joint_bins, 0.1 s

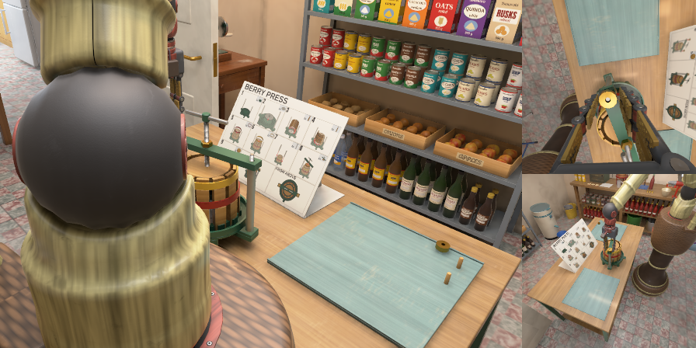R joints -45 35 25 69 0 50 147, 525 489 268, 0 0 -100, 98 -21 0, 41. Torso joints 396. Base. Camera -144 -269 678, 72 50 -48, 59 -81 4

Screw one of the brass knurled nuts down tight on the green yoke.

128 128 128 128 128 128 86 80 128 128 128 128
